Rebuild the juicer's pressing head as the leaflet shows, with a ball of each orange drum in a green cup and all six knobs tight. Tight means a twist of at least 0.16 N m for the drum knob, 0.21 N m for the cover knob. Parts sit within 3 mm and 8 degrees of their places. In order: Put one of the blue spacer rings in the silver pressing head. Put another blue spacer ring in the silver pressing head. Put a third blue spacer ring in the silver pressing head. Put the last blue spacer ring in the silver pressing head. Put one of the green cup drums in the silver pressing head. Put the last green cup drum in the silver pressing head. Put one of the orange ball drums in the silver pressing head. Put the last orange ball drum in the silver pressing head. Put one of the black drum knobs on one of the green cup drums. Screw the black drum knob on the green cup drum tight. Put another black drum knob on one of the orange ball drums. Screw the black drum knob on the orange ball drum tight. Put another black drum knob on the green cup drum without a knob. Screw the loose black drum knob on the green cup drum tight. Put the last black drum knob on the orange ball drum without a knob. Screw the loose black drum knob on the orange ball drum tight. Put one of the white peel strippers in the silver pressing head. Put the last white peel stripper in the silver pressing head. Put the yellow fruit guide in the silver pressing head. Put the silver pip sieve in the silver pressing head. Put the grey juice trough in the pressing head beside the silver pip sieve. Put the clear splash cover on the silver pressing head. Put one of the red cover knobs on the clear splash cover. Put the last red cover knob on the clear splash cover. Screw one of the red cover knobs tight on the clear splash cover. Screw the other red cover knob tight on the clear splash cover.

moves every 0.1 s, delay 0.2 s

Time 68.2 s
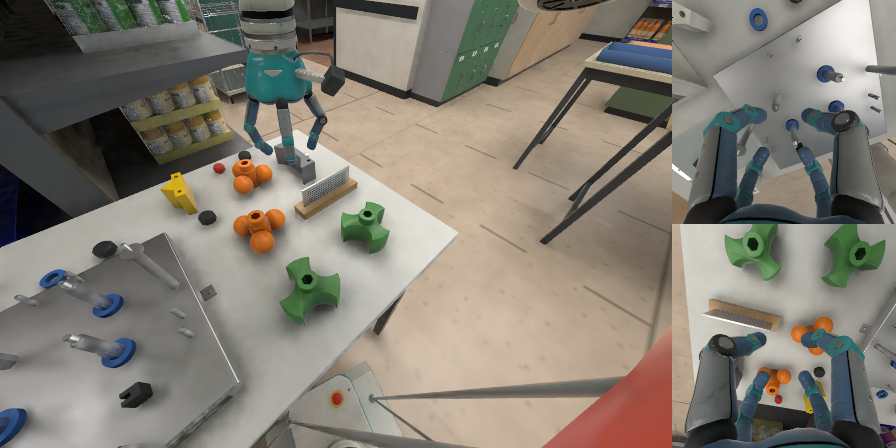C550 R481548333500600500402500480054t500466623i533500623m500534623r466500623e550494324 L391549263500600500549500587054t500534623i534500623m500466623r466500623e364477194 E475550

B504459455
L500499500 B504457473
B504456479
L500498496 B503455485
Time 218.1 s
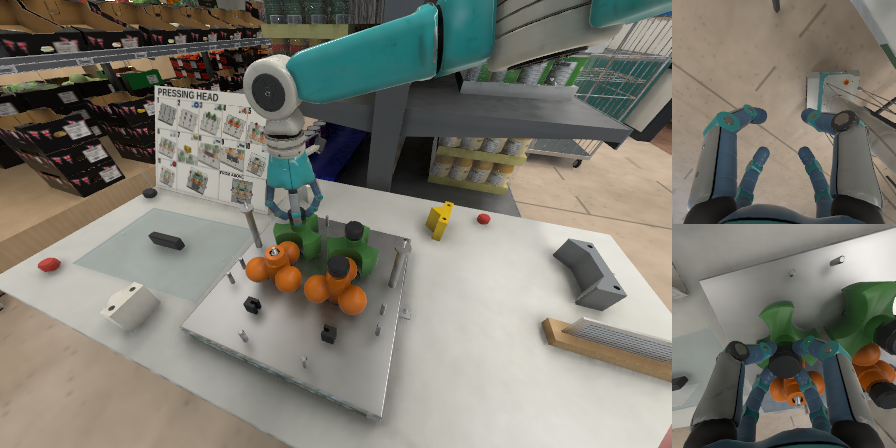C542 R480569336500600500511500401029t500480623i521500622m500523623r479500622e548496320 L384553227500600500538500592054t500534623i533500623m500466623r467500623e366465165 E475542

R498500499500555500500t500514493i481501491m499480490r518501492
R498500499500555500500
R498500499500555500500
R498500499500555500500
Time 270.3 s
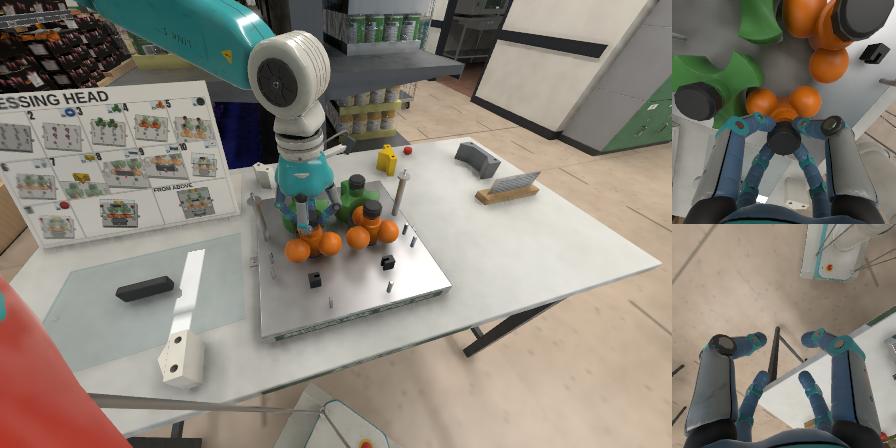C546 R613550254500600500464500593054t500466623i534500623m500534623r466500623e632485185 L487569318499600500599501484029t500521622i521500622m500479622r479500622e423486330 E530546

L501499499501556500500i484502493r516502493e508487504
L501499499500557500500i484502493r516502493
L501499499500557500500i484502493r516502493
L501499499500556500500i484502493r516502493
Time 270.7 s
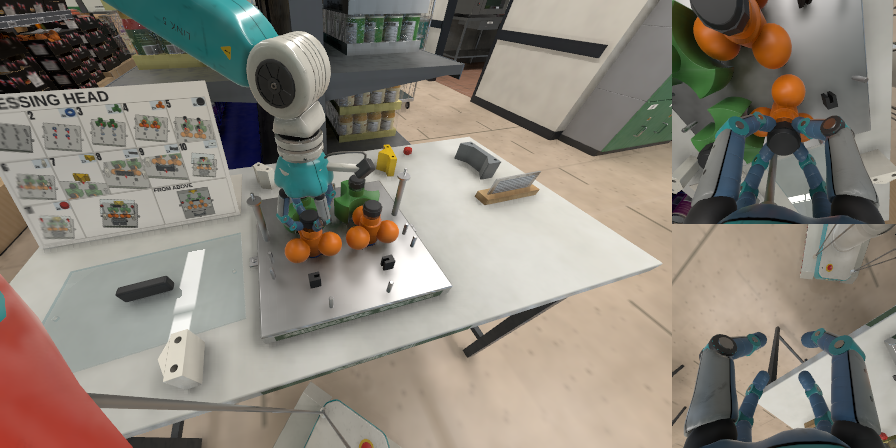C546 R613550254500600500464500593054t500466623i534500623m500534623r466500623e632486185 L487569318500600501555501417029t500521622i521500622m500479622r479500622e425481332 E530546

L501499499500556500500i484502493r516502493
L501499499500557500500i484502493r516502493e510489502
L501499498500557500500i484502493r516502493
L501499498501557500500i484502493r516502493
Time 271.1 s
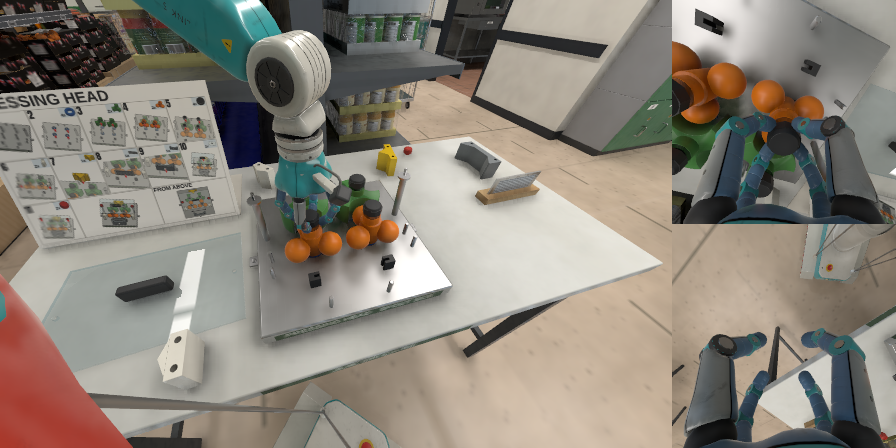C546 R613549254500600500464500593054t500466623i534500623m500534623r466500623e632485185 L487569318500600500476500403029t500521622i521500622m500479622r479500622e428476333 E530546

L501499498500553500500i484502493r516502493
L501499498500533500500i484502493r516502493
L501499498500512500500i484502493r517502492
Li484502493r517502492
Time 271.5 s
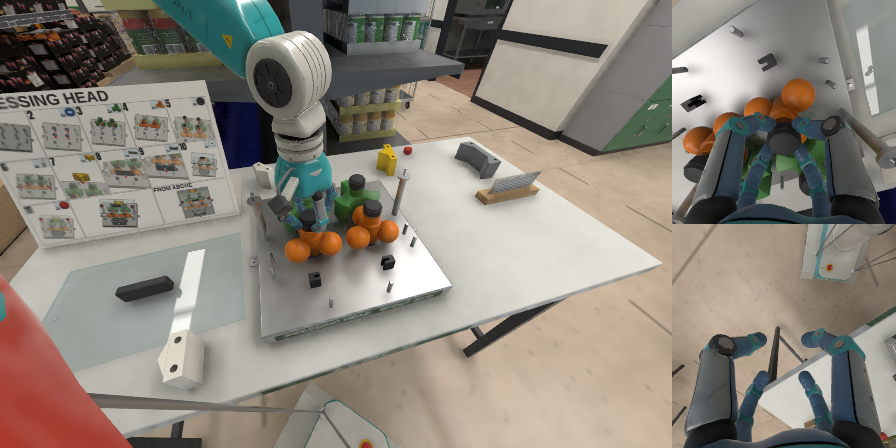C546 R613549254500600500464500593054t500466623i534500623m500534623r466500623e632485185 L487569318499600500413500451029t500521622i521500622m500479622r479500622e432472334 E530546

Li484503493r517502492
L501499498500500499500t500492497i488502495m500513495r513502495
L501498498500501499500t500497499i496501498m500505498r504501498
L501497498500497500500t500501500i501500500m500499500r499500500
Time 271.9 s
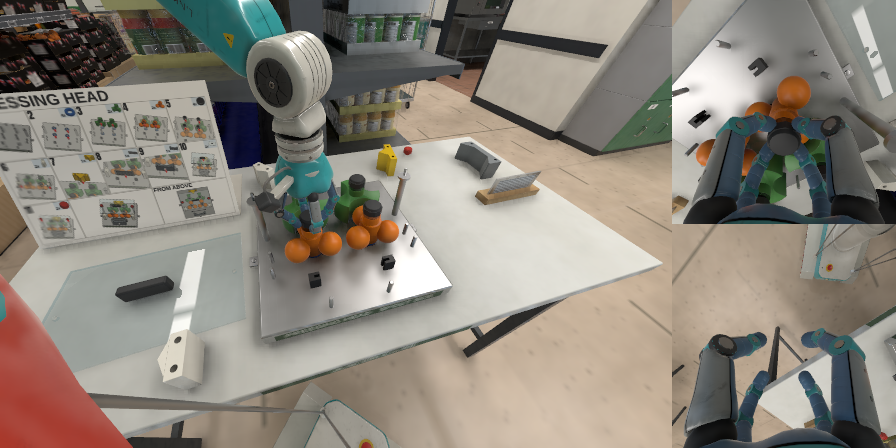C546 R613550254500600500464500593054t500466623i534500623m500534623r466500623e632485185 L487569318499600500408499461029t500521622i521500622m500479622r479500622e432471334 E530546

L501498499500477500500t500502500i502500500m500498500r498500500e500501500
L501498499500456499500t500503500i503500500m500497500r498500500
L501498499500446499500t500503500i504500500m500497500r497500500
L500498499499444499500i503500500
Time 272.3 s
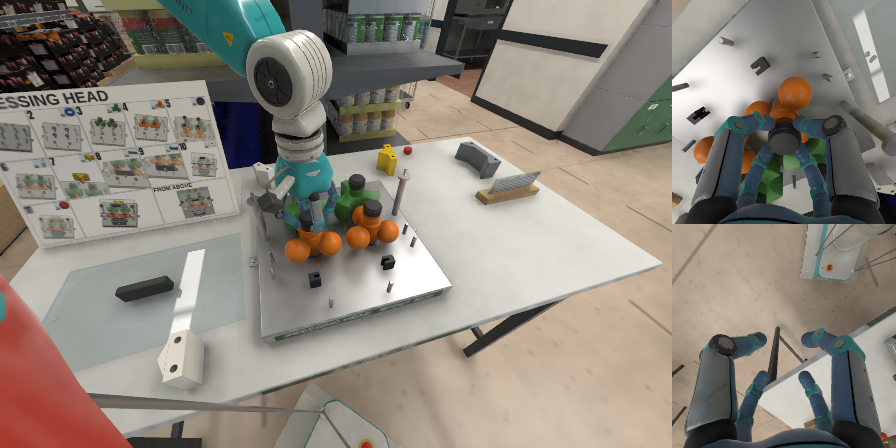C546 R613550254500600500464500593054t500466623i534500623m500534623r466500623e632485185 L487569318499600501413500450033t500523623i522500622m500477622r476500622e432471334 E530546

L500498500499444500500
L499498500500444500500t500501500i501500500m500499500r499500500
L499498499500444500500t500502500i502500500m500498500r499500500
L499498499500444499500t500502500r498500500
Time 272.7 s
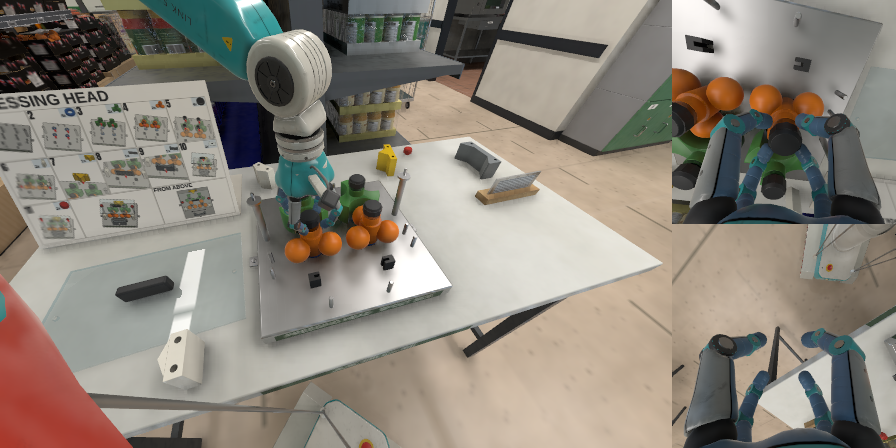C546 R613550254500600500464500593054t500466623i534500623m500534623r466500623e632485185 L487569318500600500476500403038t500526623i526500622m500474622r474500623e428476333 E530546

L500498500500444499500i502500501m500498501e494508498
L499498500500443500500
L500498500500444500500
L499499500500444500500t500501500
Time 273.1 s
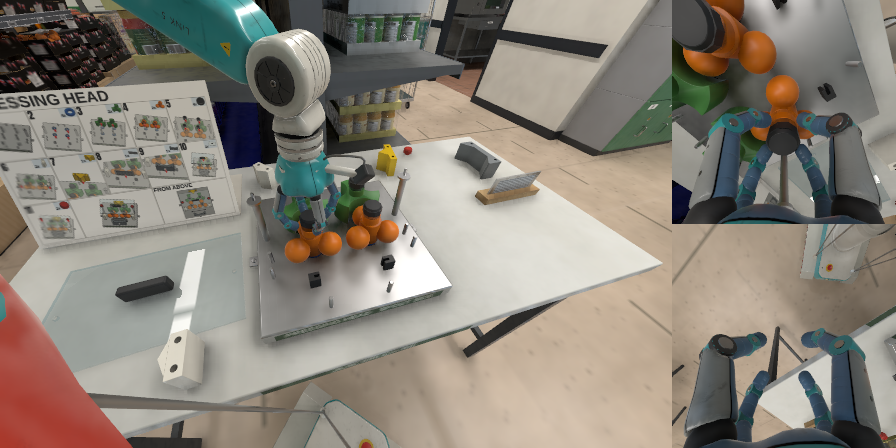C546 R613550254500600500464500593054t500466623i534500623m500534623r466500623e632485185 L487569318500600500555500417042t500528623i527500622m500473623r472500623e425480332 E530546

L499499499500444500500
L499499499500444500500r500500501
L500498499500444500500
L500498500500444499500e495510496
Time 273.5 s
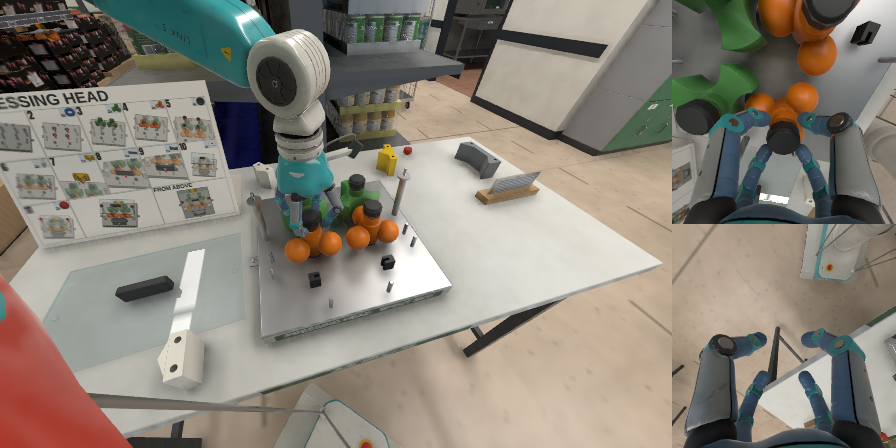C546 R613549254500600500464500593054t500466623i534500623m500534623r466500623e632485185 L487569318500600500599500485044t500528623i528500623m500472623r472500623e422485330 E530546

L500498499500444499500
L499499499500444500500
L499499499500444500500
L500498500500444500500
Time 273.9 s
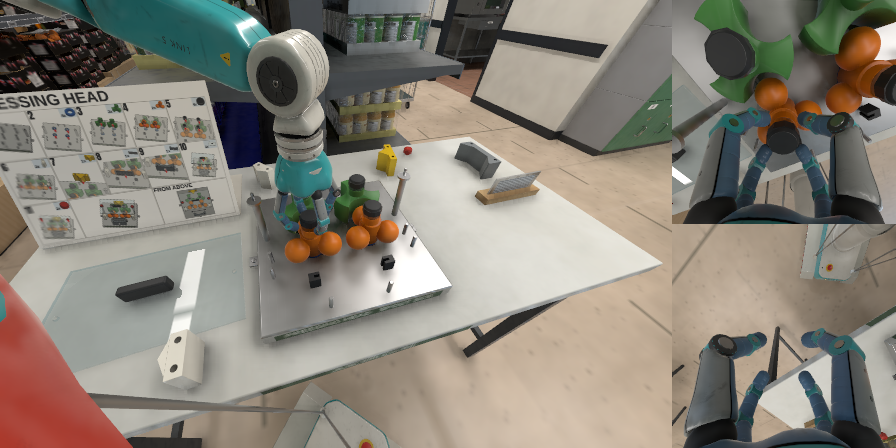C546 R613550254500600500464500593054t500466623i534500623m500534623r466500623e632485185 L487569318500600500578500562044t500529623i528500623m500472623r471500624e420490329 E530546

L500498499500444500500
L499498499500448500500t500497501i496500500m500505500r505500500e496510495
L499499499500468499500t500489501i489500500m500511500r506500500
L500499500500492500500t500490500i492500500m500505500r506500500
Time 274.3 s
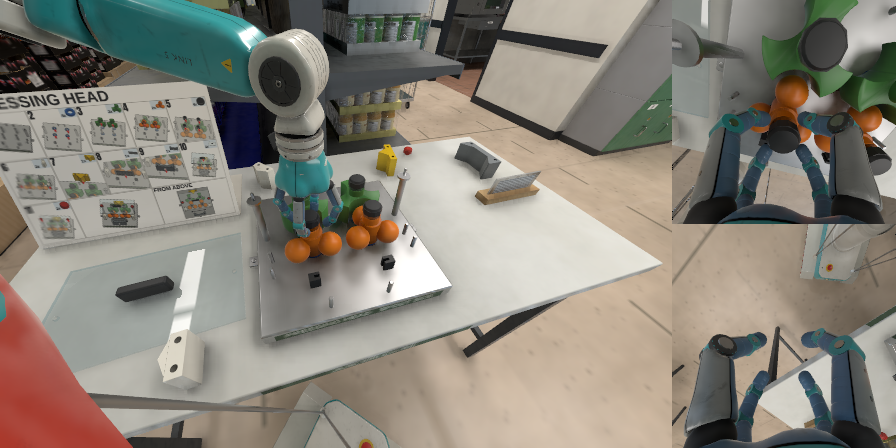C546 R613550254500600500464500593054t500466623i534500623m500534623r466500623e632485185 L487569318500600500507500600044t500529623i528500623m500472623r472500624e418497326 E530546

L500498500500522500500m500506500r506500500
L500498499500544500500t500498499i498500499m500502499r504500499
L500498499500554500500t500493497i491500496m500510496r508500497
L500498499500557500500t500488495i484500493m500516493r514500494
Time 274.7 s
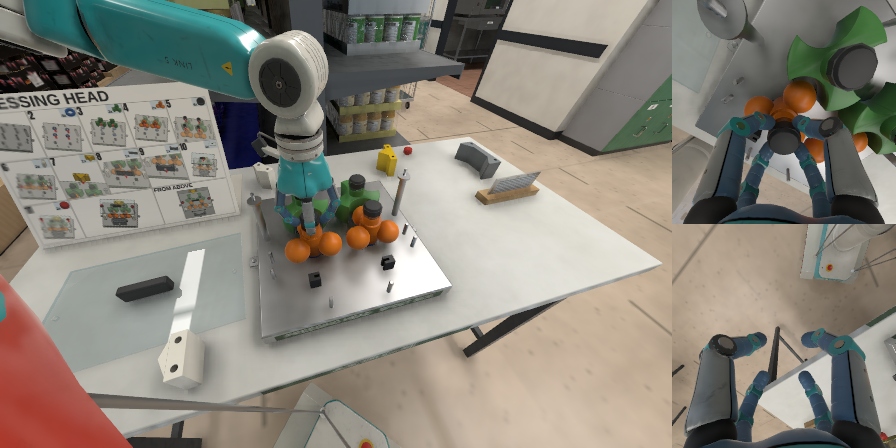C546 R613550254500600500464500593054t500466623i534500623m500534623r466500623e632485185 L487569318500600500492500600032t500522624i522500624m500477624r477500624e418497325 E530546

L500498499501557500500r513500494e506485507
L500498499501556500500i486500494m500514494
L501498499500556500500
R500498499 L501498499500556500500
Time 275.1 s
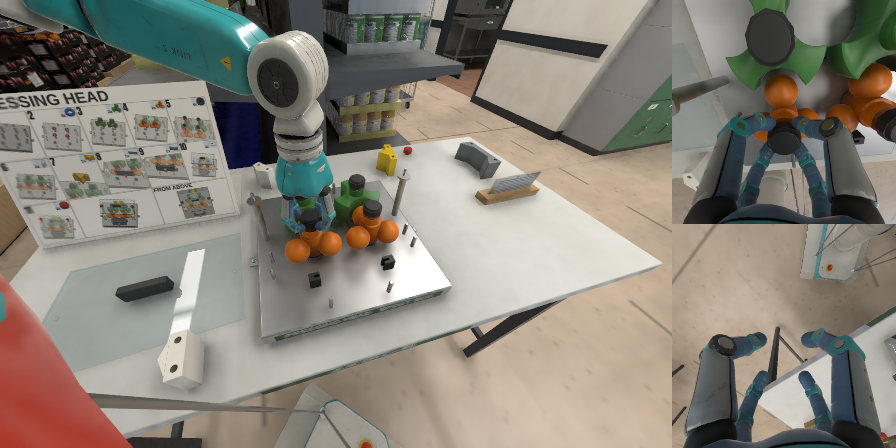C546 R613550254500600500464500593054t500466623i534500623m500534623r466500623e632485185 L487569318500600500567500574029t500521624i521500623m500479623r478500623e420492328 E530546

L500498499500557500500i485500493m500515493
L501498499500557500500t500487494i483500492m501517492r514500493e507485505
L501498499500556500500t500488495i485500494m501515494r513500495
L501497498501556500500
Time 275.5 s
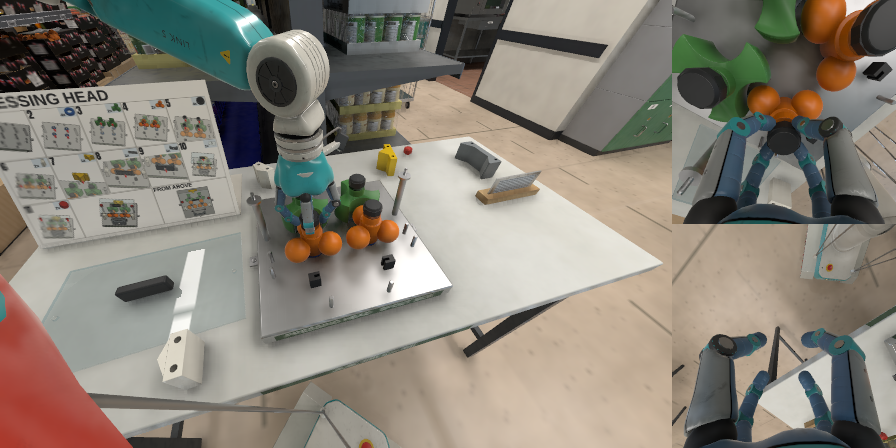C546 R613549254500600500464500593054t500466623i534500623m500534623r466500623e632485185 L487569318500600500600500501029t500521624i521500623m500479623r479500623e422487330 E530546

L501497498501557500500t500487494i483500492m501517492r515500493
L501498498500557500500t500486494i481500491m501519491r517500492
L501498499500556500500t500486493m501520490
L501498499500556500500m501520490e509487503
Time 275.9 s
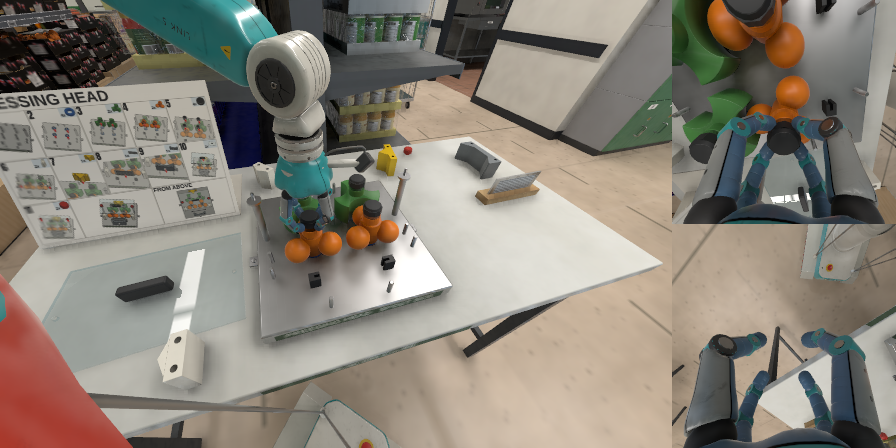C546 R613550254500600500464500593054t500466623i534500623m500534623r466500623e632485185 L487569318500600501568501427029t500521624i521500623m500478624r479500623e425481332 E530546

L501498498500557500500m501520491
L501498498500557500500
L501498498500557500500
L501498498501556500500
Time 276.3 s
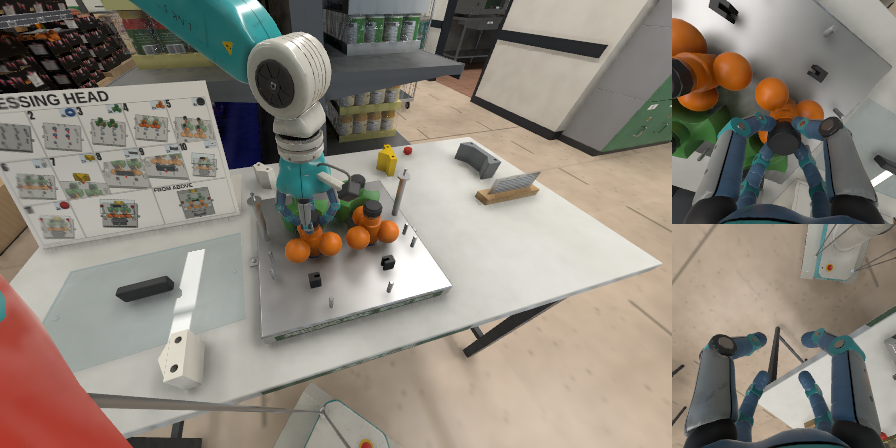C546 R613550254500600500464500593054t500466623i534500623m500534623r466500623e632485185 L487570318500600500492500400028t500520623i521500623m500479623r479500623e428477333 E530546

L501498498501556500500
L501498498500553500500m501520491e509487502
Re501497501 L501498499500534500500m501520490
Lm501519490
